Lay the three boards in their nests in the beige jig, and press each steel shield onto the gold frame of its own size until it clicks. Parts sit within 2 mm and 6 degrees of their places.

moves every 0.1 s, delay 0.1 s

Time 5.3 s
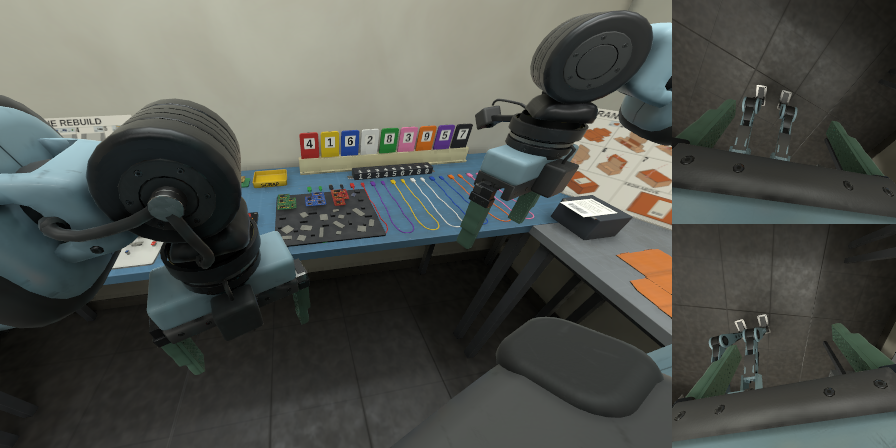C539 R559563322499600500588500548110e628516288 L476575286500600499588501548110e407531256 E472539

hold
R500497500 L500497500
R500489500e500485495 L500489500e502501501
R500479500501500501500e499473492 L500479500501500500500e504498501
R500473499e499467491 L500473500e505491500
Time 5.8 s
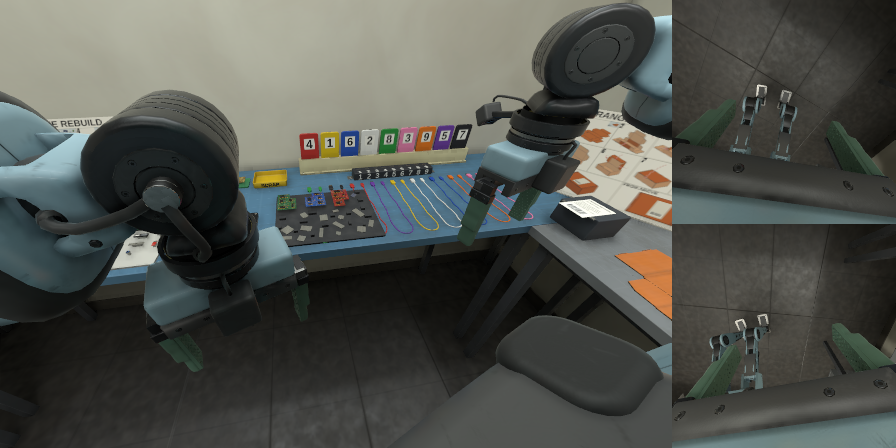C539 R559562322499600500587501548110e628516288 L476573287500600499588501548110e406534257 E472539

R500476499501500500500e499469493 L500476499501500501500e505487498
R501480500e499471495 L500480500e504485497
R501482501e498471496 L500482500e503485495
R500485501499500500500e497470497 L500485500499500500500e503487494
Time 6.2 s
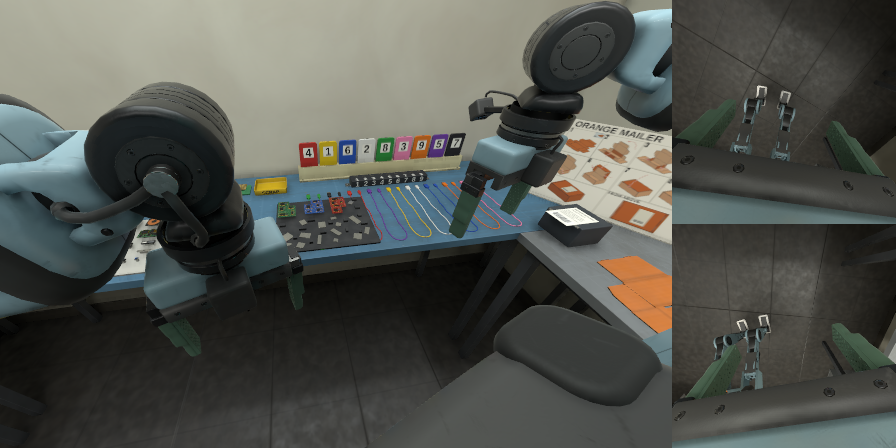C539 R557562326499600502587500549110e625513289 L474573290499600501588501548110e406539260 E472539

R499492501e497474499 L500493500499500499500e502493494
R499500501499500499500e497487501 L500501501499500499500e501501497
Re498498502
hold
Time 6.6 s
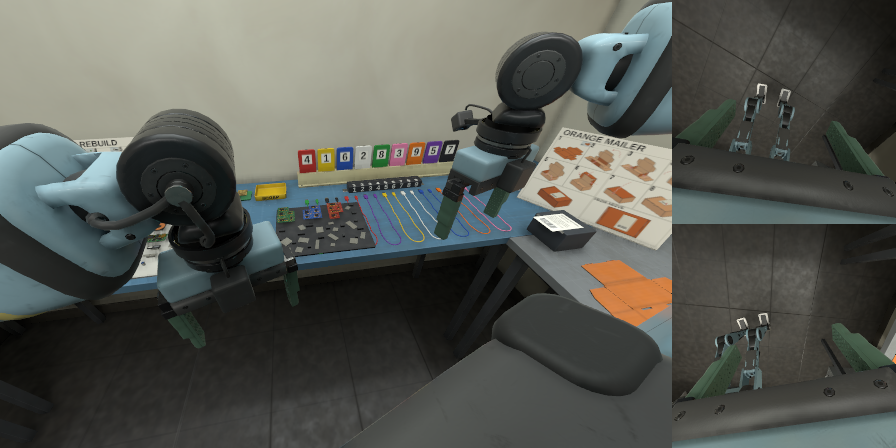C539 R555567330500600500587500548110e622509292 L472578294500600499588501548110e405543262 E472539

hold
L500499499500500500500
E506500
E527502
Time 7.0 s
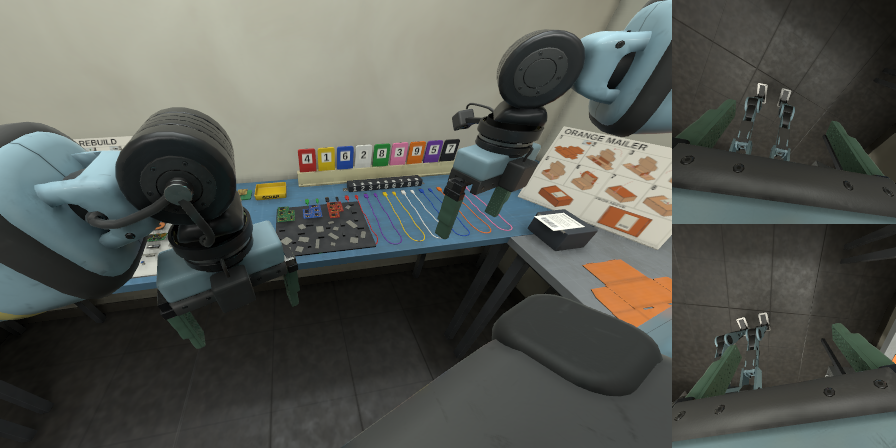C539 R555566330500600500588500548110e622510292 L472578294500600499588501548110e405543262 E472539

E558504
E592507
E620509
L500499500 E636510
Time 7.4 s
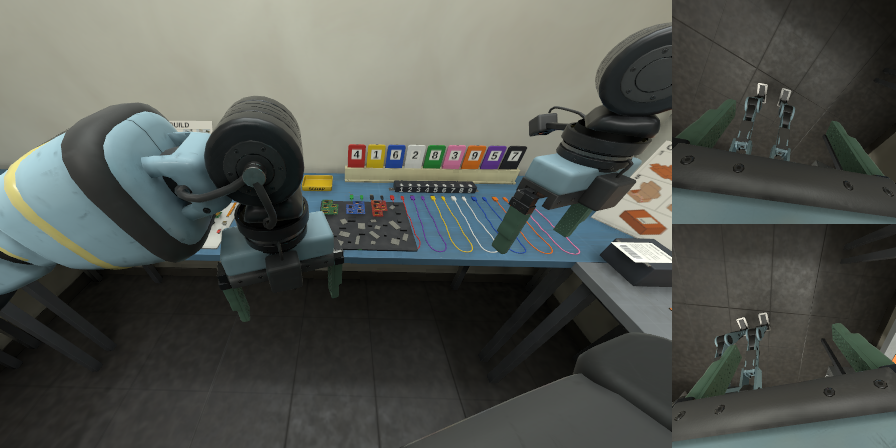C540 R579566313500600500597500524110e634509259 L489577299499600499597501524110e417543285 E487540

E637510
E624510
E598508
E563505
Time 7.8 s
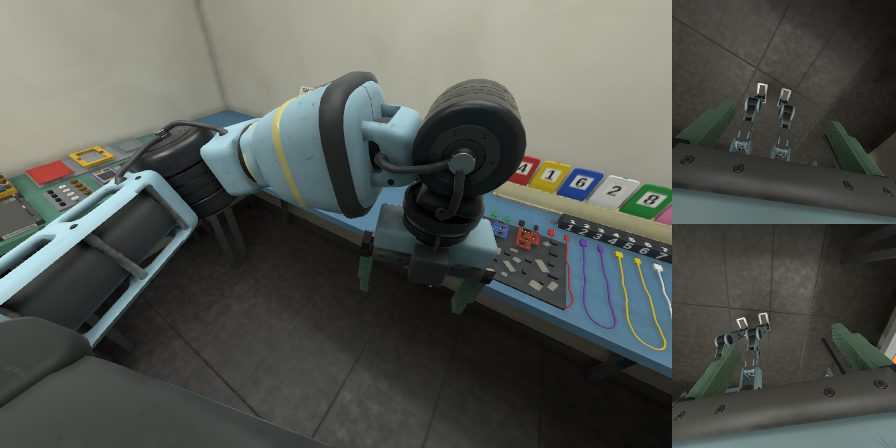C543 R611565258500600500595500468110e629508183 L529576295499600500595501468110e460542322 E519542

hold
hold
hold
hold
